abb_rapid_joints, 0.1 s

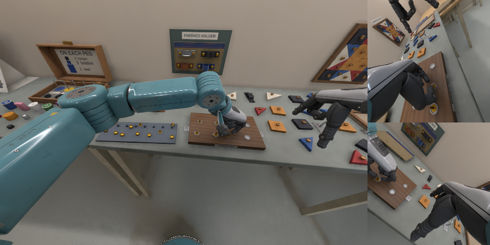R joints 122 79 -85 132 78 -82 54, 468 -311 133, 0 0 -100, 100 0 0, 72, tips 15 -12 123, 16 105 124, 6 44 75. L joints 99 6 -83 89 72 -60 20, 508 -131 26, 0 0 -100, -42 91 0, 4, tips 18 -33 106, 18 -61 108, 6 -43 74. Torso joints 177. Base. Head 5 46. Camera 207 7 380, 70 7 -72, 9 -100 0
T_ROB_R: MoveAbsJ [122.3,79.3,-84.9,132.5,77.9,-82.2,53.7], vmax, fine, tool0;
T_ROB_R: g_MoveTo 72.0;
T_ROB_R: Set_thumb [15.2,-12.3,123.0];
T_ROB_R: Set_index [15.7,105.4,123.8];
T_ROB_R: Set_middle [6.1,43.9,74.5];
T_ROB_L: MoveAbsJ [98.7,5.8,-83.4,88.8,72.0,-60.4,19.7], vmax, fine, tool0;
T_ROB_L: g_MoveTo 4.3;
T_ROB_L: Set_thumb [17.8,-32.9,106.2];
T_ROB_L: Set_index [18.1,-61.2,107.6];
T_ROB_L: Set_middle [6.1,-43.3,74.1];
Set_torso [176.9];
Set_base [0.0,0.0,0.0];
Set_head [5.4,45.7];

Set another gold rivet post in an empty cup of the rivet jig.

T_ROB_R: MoveAbsJ [122.2,79.4,-85.0,132.5,77.8,-82.1,53.8], vmax, fine, tool0;
T_ROB_R: g_MoveTo 71.8;
T_ROB_R: Set_thumb [15.0,-12.0,123.1];
T_ROB_R: Set_index [15.8,105.6,124.2];
T_ROB_R: Set_middle [6.1,43.9,74.4];
T_ROB_L: MoveAbsJ [99.5,8.5,-82.5,91.8,72.4,-61.6,20.8], vmax, fine, tool0;
T_ROB_L: g_MoveTo 4.5;
T_ROB_L: Set_thumb [17.9,-32.9,106.2];
T_ROB_L: Set_index [18.1,-61.0,107.5];
T_ROB_L: Set_middle [6.0,-43.5,74.4];
Set_base [0.1,0.0,0.0];
